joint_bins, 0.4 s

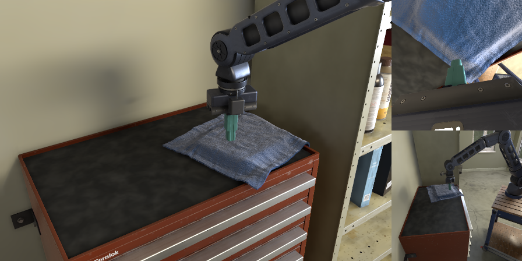R joints -46 33 -1 87 0 60 28, 691 483 1048, 1 0 -100, 30 -95 0, 0. Camera -139 513 1496, 88 6 -46, 6 -100 -2

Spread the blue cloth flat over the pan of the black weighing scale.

124 131 129 146 127 107 134 0
